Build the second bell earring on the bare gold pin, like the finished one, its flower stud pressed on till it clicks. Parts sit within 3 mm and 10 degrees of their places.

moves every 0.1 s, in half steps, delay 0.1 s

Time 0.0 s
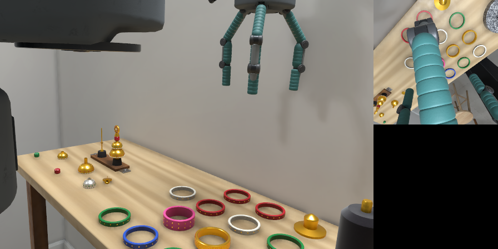C513 R528519395499600500568500426128e502427345

hold
B500502500
B500507500
B500514500
B500522500
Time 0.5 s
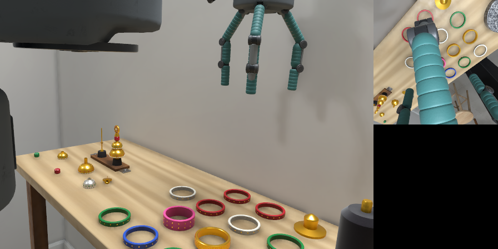C513 R527519397499600500568501426128e501427347

B500529500
B500536500
B500542500
B500547500
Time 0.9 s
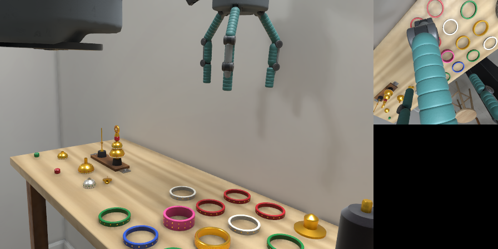C513 R516519408499600500568500426128e490427358

B500552500
B500557500
B500561500
B500564500
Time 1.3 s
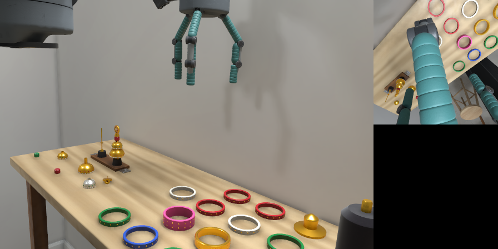C513 R502519424499600500568500426128e478427371

B500567500
B500569500
B500571501
B500572501
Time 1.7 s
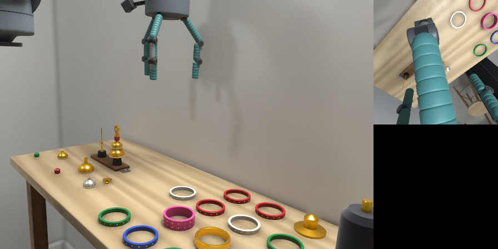C513 R482519446499600500568500426128e459427393

B501572500
B501571500
B500569500
B500566500
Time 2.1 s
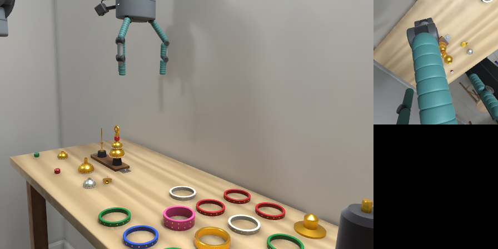C513 R458519472499600500568500426128e432428422

B500563500
B500560500
B500556500
B500551500
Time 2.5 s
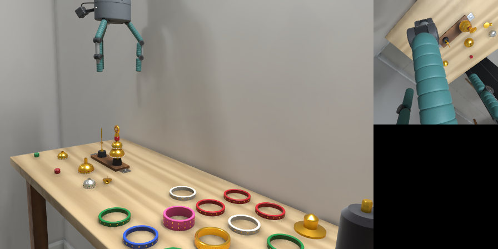C513 R442519490500600500568500426128e418427437

B500546500
B500540500
B500533500
B500526500
